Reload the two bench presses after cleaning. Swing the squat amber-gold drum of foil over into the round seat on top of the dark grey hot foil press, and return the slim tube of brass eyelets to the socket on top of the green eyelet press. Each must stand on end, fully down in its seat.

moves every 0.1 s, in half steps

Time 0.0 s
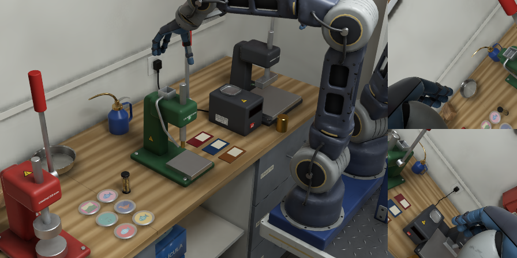C532 R592649641500600500423500564081t513490603i518589604m503590605r489590602e631597548 L485638566500600500577500436081t513510603i518411604m503411605r489410602e577594513

R502498498t500501500i500499500m500499500r500499500 L502498498t500499500i500501500m500501500r500501500
R501512504500504500500t500511501i500489501m500488500r500488500 L496512501t500489501i500512501m500512500r500512500
R500532512500512500500t500513503i500492502m500494500r500493500 L487534504t500488501i500514501r500512500
R498552522500520500500t500506501i500494500m500496500 L478556508500498500500t500486500i500513500m500512500r500511500
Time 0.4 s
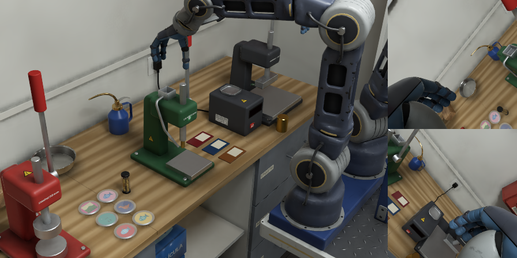C532 R591654643500600500427500569069t513500605i518581606m503582605r489582602e630596549 L483643567500600500577500436065t513500605i518424605m503421605r489421602e575593514

R498562528500526500500t500503500i500499500m500499500r500497500 L473572511t500494500i500501500m500503500r500506500
R500570533500528500500t501517500i500490501m500494500r500496500 L469582512500498500500t500488500i500506500m500504500r500508500
R499578535502530500500t500501499i500498500m500496500 L467588512t500496500i500504500m500505500r500505500
R497582536502532500500t500508500i500494500m500496500 L465592511500496500500r500504500
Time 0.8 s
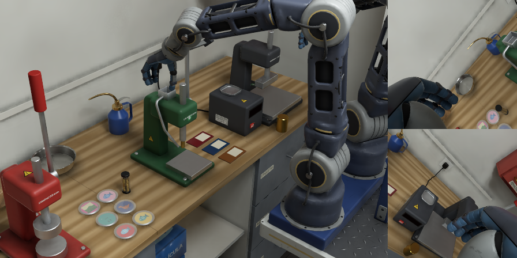C532 R590670651500600500444500583057t513507605i518575606m503578605r490578602e625595556 L476662570501600500578499438049t513490604i518430605m503427605r490429602e567594519

R498584538500534500500t500492499i500503499m500499500 L465592513t500496500i500502500m500501500
R498584538500532500500t500494499 L465590513502498502500t500501500i500501500m500502500
R496586538502532500500m500501500 L465592513502498502500t500501500m500502500
R497578534502528500500 L467584510500496500500
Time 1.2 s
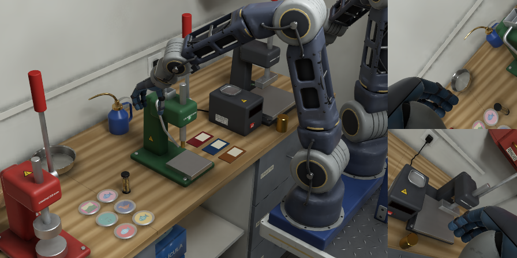C532 R589690660500600500467500594063t513502604i518577605m503577605r490578602e618594571 L467683573500600500580500439048t513490604i518431605m504430605r490430602e554596527

R499566526500522500500i500501500 L474570509
R500558522500520500500 L478560510
R499566524500522500500 L473568511502498502500
R498580530502526498500e424526576 L467582512
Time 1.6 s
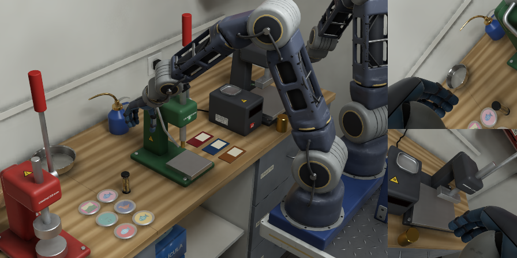C532 R589705666500600499483501599064t513501604i518578605m503578605r490578602e609596587 L461699576500600500581500441048t513491604i518431605m504430605r490430602e541601531

R500586531502530498500e411536580 L465590511500498500500
R499586526500532500500 L465590513500496500500
R504586523500534502500 L465590513
R502584521502534500500 L465590513
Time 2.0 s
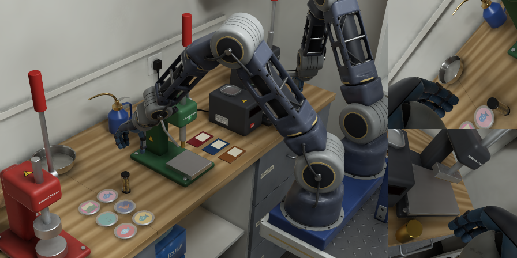C532 R589725672500600500508500600064t513501604i518578605m503578605r490578602e591605604 L453720579500600500582500442048t513491604i518431605m504430605r490430602e522612531

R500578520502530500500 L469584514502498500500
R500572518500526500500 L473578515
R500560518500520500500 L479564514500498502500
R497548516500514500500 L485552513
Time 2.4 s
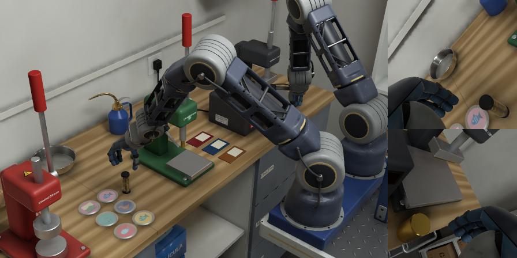C532 R588740676500600500526500597064t513501604i518578605m503578605r490578602e577618616 L447736583500600500582500443048t513491604i518431605m504430605r490430602e507625531

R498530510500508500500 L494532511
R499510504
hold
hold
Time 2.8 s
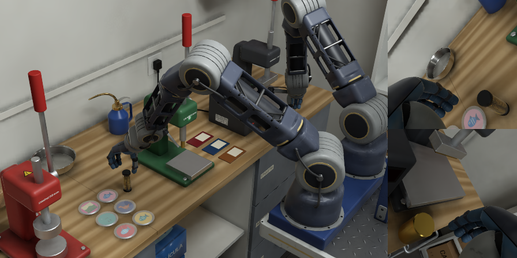C532 R588742678500600500528500596064t513501604i518578605m503578605r490578602e575622618 L446739584500600500582500443048t513491604i518431605m504430605r490430602e504629532

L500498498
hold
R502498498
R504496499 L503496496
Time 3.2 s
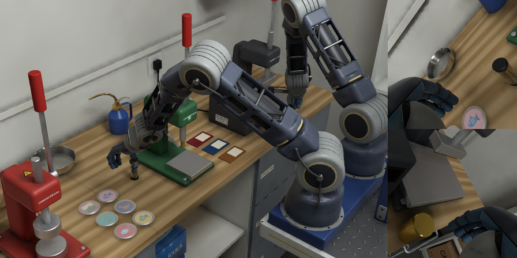C532 R588742678500600500528500596064t513501604i518578605m503578605r490578602e575622618 L446739584500600500582500443048t513491604i518431605m504430605r490430602e504629532

hold
hold
R500500500 L502500502
R498510512 L500510518502504498500
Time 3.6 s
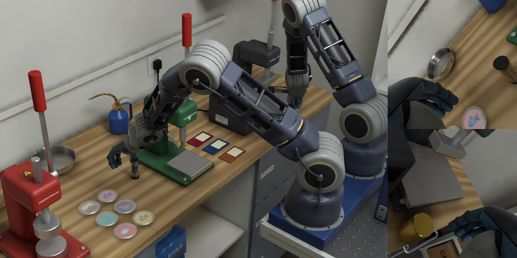C532 R588743678500600500528500596064t513501604i518578605m503578605r490578602e575622618 L446739584500600500582500443048t513491604i518431605m504430605r490430602e504629532

R495522527 L499520536505508497500
R493528537 L498526549507512495500
R490530541 L497526555507514495500
R489534533 L493528554507512495500
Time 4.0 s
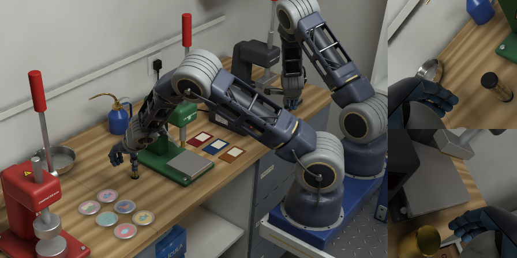C532 R585749686500600500528500596064t513501604i518578605m503578605r490578602e573629624 L445745596504600505577500436048t513491604i518431605m504430605r490430602e500636535

R487538522 L491530555505512495500
R487538512502500500500 L497528555505512495500
R491534506 L508526553507514495500
R494528501 L516524542507514495500
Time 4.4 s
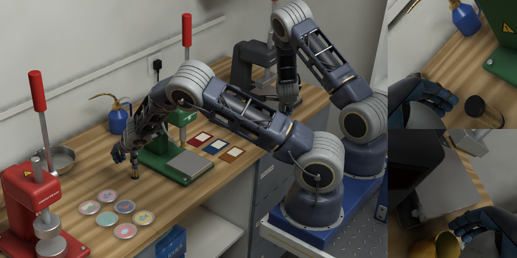C532 R583758689500600500528500596064t513501604i518578605m503578605r490578602e570637629 L445752608509599508570500428048t513491604i518431605m504430605r490430602e496646541

R496520499 L522522531505512497500
R500510500 L521520518502508498500
L515518509502506498500
L509510504
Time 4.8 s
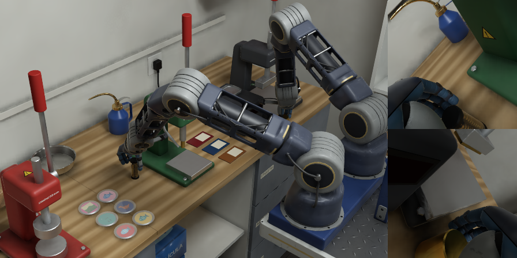C532 R582760689500600500528500596064t513501604i518578605m503578605r490578602e569640630 L449756612511599510565500424048t513491604i518431605m504430605r490430602e494652541

hold
hold
hold
Rt500513500i500489500m500488500r500488500 Lt500488500i500512500m500512500r500512500
hold
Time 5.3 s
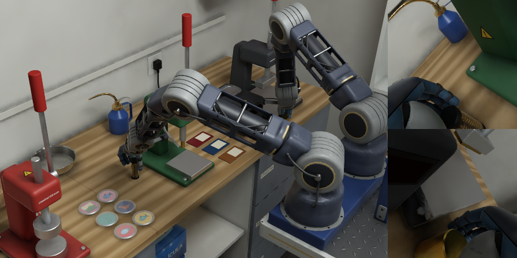C532 R582760689500600500528500596052t513507604i518572606m503572606r489572602e569640630 L449757612511599510565500424036t513485605i518437606m504436606r489436603e493652541

Rt500512500i500489500m500488500r500489500 Lt500489500i500512500m500513500r500512500
Rt500504500i500496500m500495500 Lt500494500m500506500
Rt500499500i500495500m500499500r500495500 Li500505500m500505500r500505500
Rt500505499i500496499m500497499r500494500 Lt500495499i500504499m500502499r500506500
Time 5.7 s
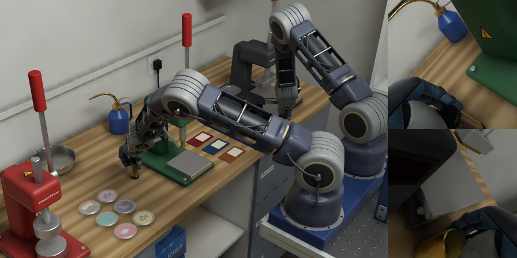C532 R582760689500600500528500596041t513512604i518564606m503566606r490563602e569640630 L449757612511599510565500424022t513479605i518445606m503444606r490446602e493652541

Rt501521496i500488498m500493498 Lt502480493i500511496m500506497
Rt503534489i499482495m500490497 Lt503469486i499517493m500509495
R503488496t502527493i499486497m500492498 L500488498t503473489i499515494m500509496
R503470495500498500500t502526493i499484497m501489498r500498500 L498468498500504500500t501481494i499513496m501510497r500502500
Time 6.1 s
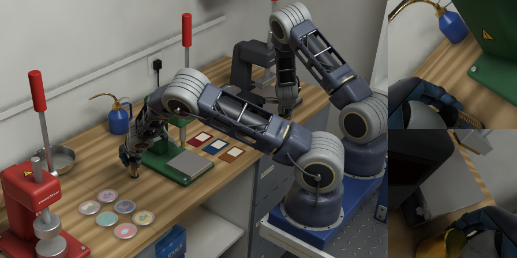C532 R583758689500600500528500596037t513515604i517564605m503565605r490559602e569639630 L449755612511599510565500424018t513475604i518446605m503444605r490450602e494652541

R501452494500494500500t502524494 L496446497500508500500t501485495i499512496m501510497
R500438492500492500500t501523494i500485497m501490498 L496426499500512500500t501486495i499511497
R495426487500488500500 L495412505500516500500t501487496i499509497m501508497
R489414485500482500500t501523494 L494400511500518500500t500488497i500508498m501507498e537448520
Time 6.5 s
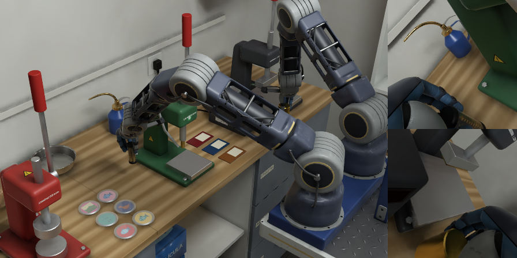C532 R581744687500600500520500598037t513515604i518563606m504565606r490558602e573628623 L448738612512599508557500418019t513477604i518447605m503445605r490451602e498642541

R482408486500476500500i499486497 L496394518500520500500i500507498
R476408489500472500500t501520495i499487497m500491497 L500392522500520500500m500506498
R464412495500470500500t501519496i499488498m500492498 L502394523500518500500t501488497i499506498
R451420502500468500500t501518496i499489498 L507394526500516500500
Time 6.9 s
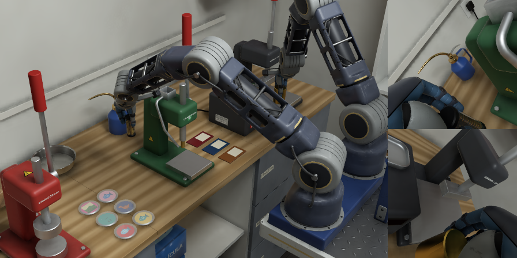C532 R574724685500600501498499600037t513515604i518563606m503564606r490558602e581614612 L447715618513599507544500410019t513477604i518447605m503445606r490451602e506632545

R436436514500468500500 L511396529500512500500t501489497
R425456528500470500500t501518496m500493498 L516396534500508500500
R417474536500470500500 L524400535500508500500
R416486540500472502500t501520496i500488498m501492498 L536404536500508500500
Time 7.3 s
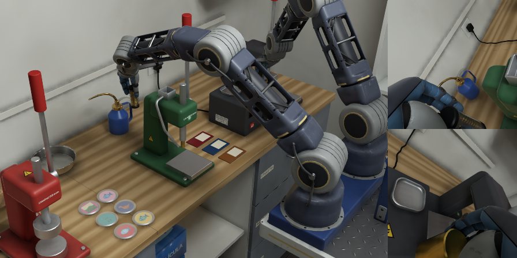C532 R557716692500600500475500597037t513515604i517563606m503565606r489558602e584612611 L452693625513599506538500407019t513477604i518447605m503445606r490451602e513626548

R418494541500476502500t501521495i500487497 L552416535500508500500
R418500541500478500500 L570430536500510500500
R424506536500480500500 L577450532500510500500
R436508532502484502500 L576474525500510500500
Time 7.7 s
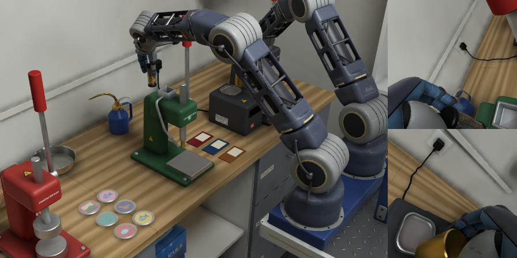C532 R540717701500600500459500591037t513515604i518563605m504565606r489558602e580619619 L467680633514599504531500405019t513477604i518447605m503445606r490451602e522619550

R452512525502488502500 L566494517500510500500
R466518516500490500500 L551510512
R480516508 L531512506500504500500
R493506503 L514506501
